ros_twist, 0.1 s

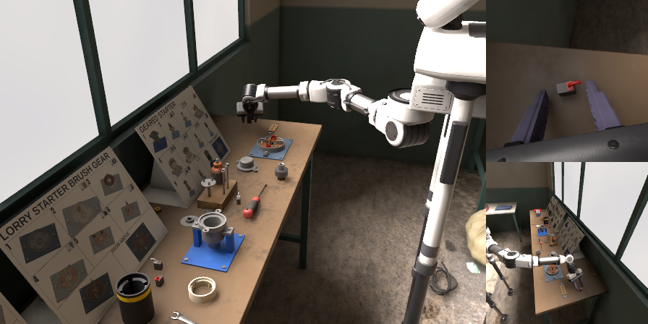R 924 -388 23, 29 -58 -76, -90 -44 0, 44. Base. Camera 187 1330 793, 36 -81 -47, -92 -40 -3

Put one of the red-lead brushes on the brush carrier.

twist: {linear: {x: 0.002, y: 0.001, z: -0.003}, angular: {x: 0.00, y: 0.00, z: -0.04}}
gripper: {position: 0.039}
cmd_vel: {linear: {x: 0.000, y: 0.000}, angular: {z: 0.00}}
